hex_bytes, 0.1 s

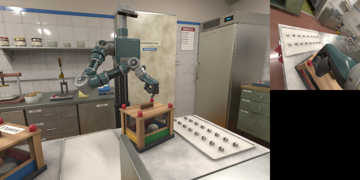R 102 203 817, 3 100 -1, 90 -3 -44, 0, tips 21 44 80, 18 41 121, 6 43 74, -10 40 66, -22 39 60. Base. Camera 406, 0 19 98, 100 2 0

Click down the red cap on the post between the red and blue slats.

8098067CD800800800FFF80080080080280F7FB800800800800800800800800800800800800
